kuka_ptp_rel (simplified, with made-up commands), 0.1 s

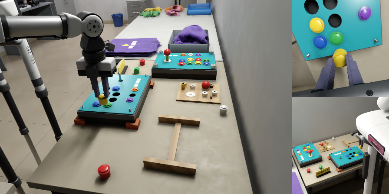R joints 68 105 -92 126 -79 81 -41, 628 -32 122, 0 -1 -100, 99 15 -1, 22. Torso joints 610. Base. Camera 1004 -554 480, -33 78 -52, 93 35 -7

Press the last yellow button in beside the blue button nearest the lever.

PTP_REL {A1 -2.72, A2 0.46, A3 0.56, A4 0.68, A5 0.46, A6 -0.30, A7 3.45}
GRIP(0.0)
